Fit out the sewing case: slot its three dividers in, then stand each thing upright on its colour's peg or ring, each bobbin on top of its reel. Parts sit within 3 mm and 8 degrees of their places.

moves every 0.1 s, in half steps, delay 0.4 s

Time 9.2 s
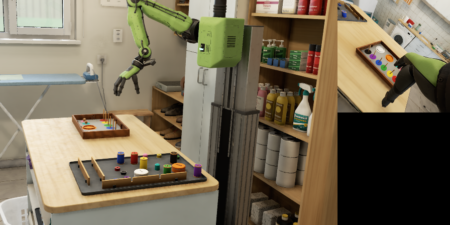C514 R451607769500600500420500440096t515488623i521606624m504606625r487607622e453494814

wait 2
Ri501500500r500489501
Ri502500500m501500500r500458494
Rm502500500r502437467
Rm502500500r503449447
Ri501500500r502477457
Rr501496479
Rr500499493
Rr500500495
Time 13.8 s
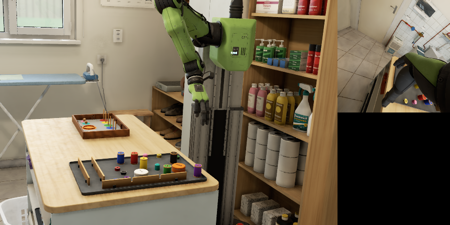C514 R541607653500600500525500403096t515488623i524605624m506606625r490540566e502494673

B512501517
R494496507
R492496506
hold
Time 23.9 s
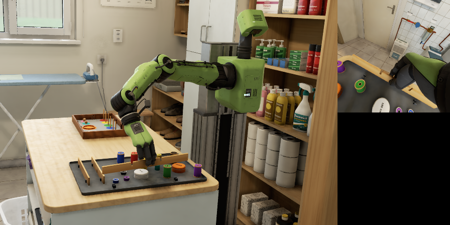C514 R491623576522597515542504409001t515536624i523553625m506551625r490540559e494558654

R502500500
hold
hold
hold
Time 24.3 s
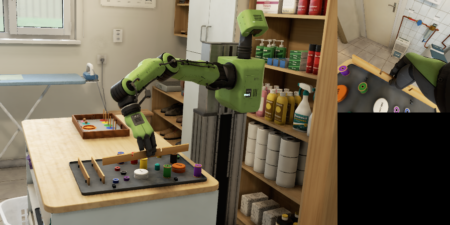C514 R491617576521596519542509410001t515536624i523553625m506551625r490542556e498556652

B505500498
B514500494
B525500490
B534500485
B543499481
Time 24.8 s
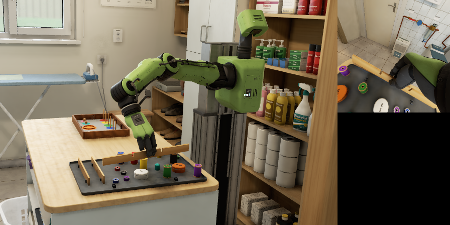C514 R491617576521596519542509410001t515536625i523553625m506551625r490542556e498556652

B550499478
R498500502 B557499477
R500500498502500500500 B562499476
B566498473
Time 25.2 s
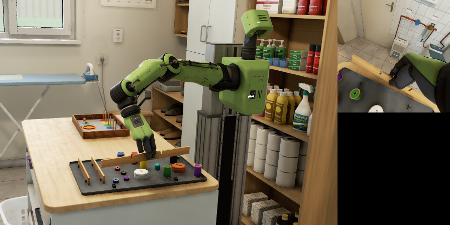C514 R491617569522596518539509409001t515536625i523553625m506551625r490542556e500556645

B568498472
B568498473
R500500502 B568498474
B566498474
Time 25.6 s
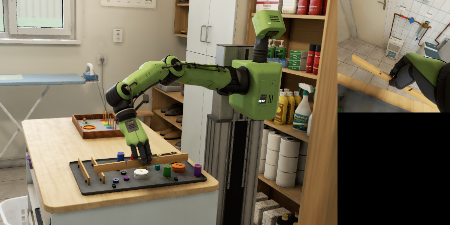C514 R488617553523596517533509406001t515536625i523553625m506551625r490542556e503557629

B562498476
B557499478
B550499481
B542499483
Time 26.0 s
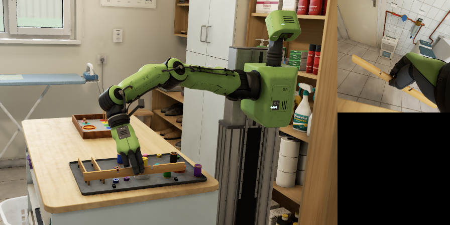C514 R484617535524596515525509404001t515536625i523553625m506551625r490542556e505556610

R502498502 B534499486
B525499491
B514499495
B505500498
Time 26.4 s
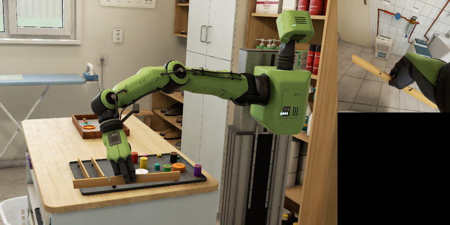C514 R480617520525596514518510402001t515536625i523553625m506551625r490542556e506557592

B499500494
B498500485
B497500475
R498500502t499508498m500495498r500501500 B497500466
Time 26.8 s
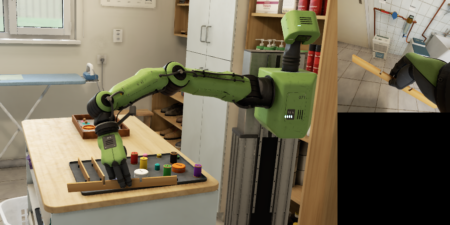C514 R478617514526596513516510402001t515536625i523553625m506551625r490542556e505556585

R498500502 B495500457
B495500449
R499498504 B494500442
B493500437
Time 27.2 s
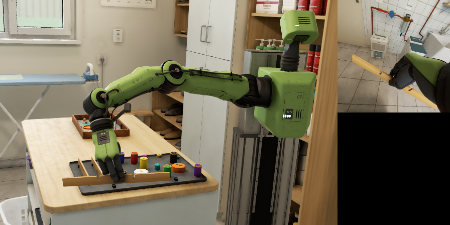C514 R471617522526596512511509401001t515536625i523553625m506551625r490542556e503556590

B492500431
R500498502 B492500426
B492500422
B491500419
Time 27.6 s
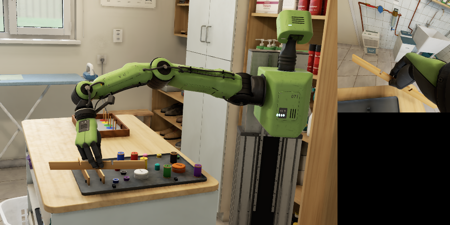C514 R451617549528596508495509401001t515536625i523553625m507551625r490543556e494557609

B491500417
B491500416
B491500417
R500500500 B491500418
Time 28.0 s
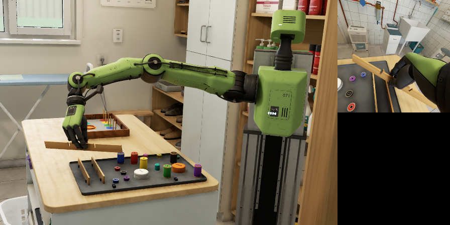C514 R432617592529596501473509404001t515536625i523553625m507551625r490543556e487557639

B491500420
B492500424
R500498498 B492500429
B493500435
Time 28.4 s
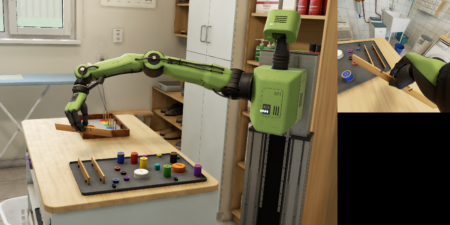C514 R422617642528596494451509414001t515536625i523553625m507551625r490543556e487557675

B493500441
B494500449
R501500496 B495500457
B496500466
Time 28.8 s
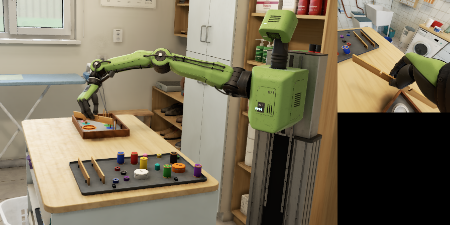C514 R423617688526596488433509427001t515536625i523553625m507551625r490543556e494557706

R499500496 B497500475
B498500485
R499498496 B499500494
hold
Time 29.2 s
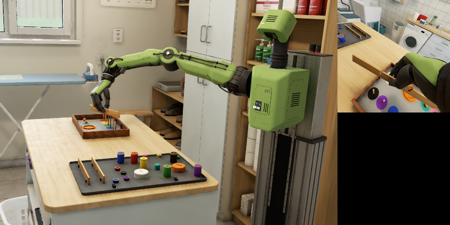C514 R430617718524596484423509437001t515535625i523553625m507551625r490543556e504557727

hold
hold
hold
R490500508501504506500
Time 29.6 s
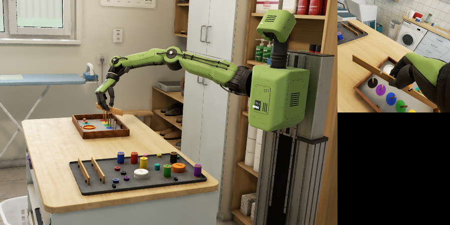C514 R433617725524596483420509440001t515536625i523553625m507551625r490543556e508557734

R479500520499510514500
R466504533496518526500
R458512542494524536500
R461528534499522533500
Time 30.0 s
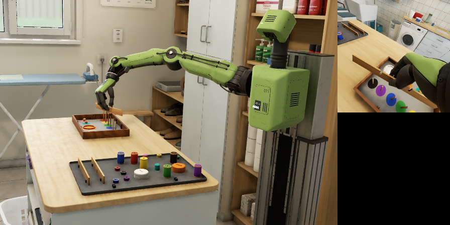C514 R432617725523596483420509440001t515535625i523553625m507551625r490543556e508556733

R474544523505516524500
R486546509509510514500
R497536503508504508500
R502520500
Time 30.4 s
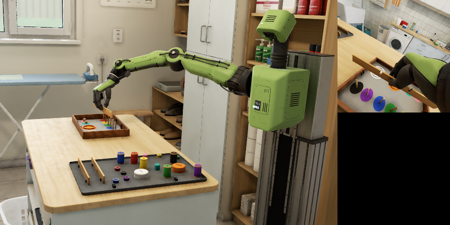C514 R424619732501598479413490452001t515535625i523553625m507551625r490543556e511558739

hold
hold
hold
hold
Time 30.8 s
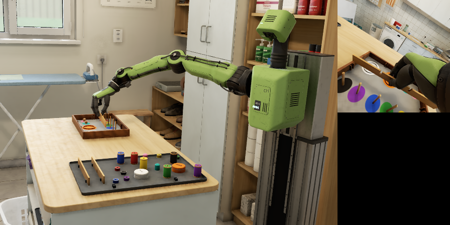C514 R421628734491598484411484457001t515535625i523553625m507551625r490543556e513561743

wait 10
R500492500500498500500
R500482500498498498500
R498470500499498494500
R500464498500498492500t500508497i500498499m499495497
R500464498500498492500
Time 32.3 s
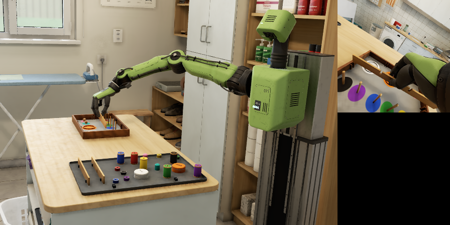C514 R421628734491598484411484457001t515535625i523553625m507551625r490543556e513561743

R500472500499498494500
R500484500
hold
hold
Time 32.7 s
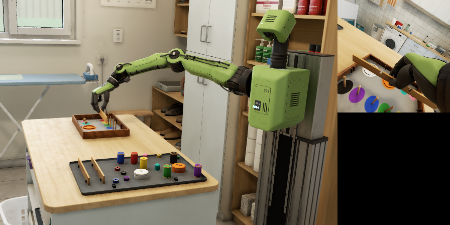C514 R421622734495598483412488455001t515535625i523553625m507551625r490543556e512559741

hold
R500500498 B500500505
B500500518
R499498496 B500500535
B500500544
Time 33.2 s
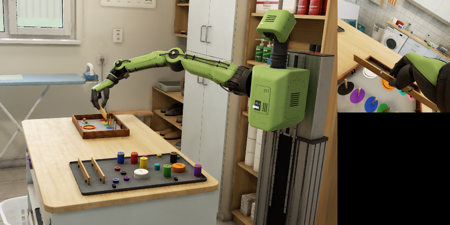C514 R421619734497599483412490454001t515535624i524553625m506550625r490543556e511558739

R499500494 B500500538
R500500498 B500500520
R503500507
R502498509
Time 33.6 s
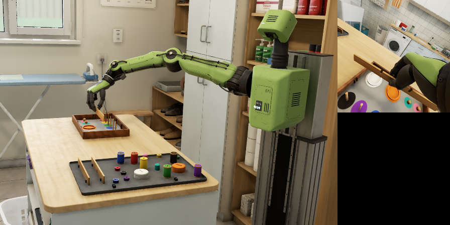C514 R417619720498598483415490448001t515535624i524553625m506550625r490543556e508558734

hold
hold
hold
hold
